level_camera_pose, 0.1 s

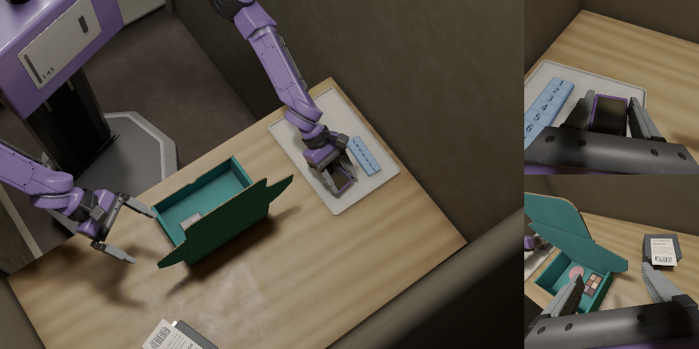R -211 1288 336, 74 61 -28, -35 0 -94, 94. L 256 1489 540, 52 64 -57, -74 0 -67, 55. Base. Camera 1527, 3 94 35, 100 -4 0
R447822334574561472465500406094 L564872385552564443426500433055 B500500500

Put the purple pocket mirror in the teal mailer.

L562859385551565443426501433053
